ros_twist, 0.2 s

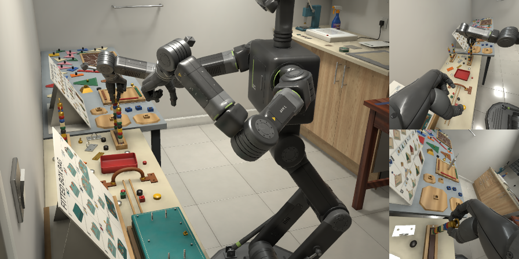R 610 -366 181, 0 0 -100, -31 -95 0, 13, tips 15 33 124, 25 60 125, 5 62 125, -10 43 56, -22 42 51. L 431 203 374, -27 -28 -92, -76 65 2, 29, tips 15 -16 124, 15 -78 125, 6 -44 74, -10 -41 66, -22 -39 59. Base. Camera 525 1438 826, -14 -90 -41, -99 15 1

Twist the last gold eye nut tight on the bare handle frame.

right_twist: {linear: {x: 0.000, y: 0.002, z: -0.003}, angular: {x: 0.00, y: 0.00, z: 0.05}}
right_gripper: {position: 0.015}
right_thumb: {thumb_x: -0.004, thumb_y: -0.014, thumb_z: 0.003}
right_index: {index_x: 0.002, index_y: 0.014, index_z: 0.003}
right_middle: {middle_x: -0.001, middle_y: 0.014, middle_z: 0.003}
right_ring: {ring_x: 0.000, ring_y: 0.000, ring_z: 0.000}
right_little: {little_x: 0.000, little_y: 0.000, little_z: 0.000}
left_twist: {linear: {x: 0.000, y: 0.000, z: 0.000}, angular: {x: 0.00, y: 0.00, z: 0.00}}
left_gripper: {position: 0.030}
left_thumb: {thumb_x: 0.000, thumb_y: 0.000, thumb_z: 0.000}
left_index: {index_x: 0.000, index_y: 0.000, index_z: 0.000}
left_middle: {middle_x: 0.000, middle_y: 0.000, middle_z: 0.000}
left_ring: {ring_x: 0.000, ring_y: 0.000, ring_z: 0.000}
left_little: {little_x: 0.000, little_y: 0.000, little_z: 0.000}
cmd_vel: {linear: {x: 0.000, y: 0.000}, angular: {z: 0.00}}
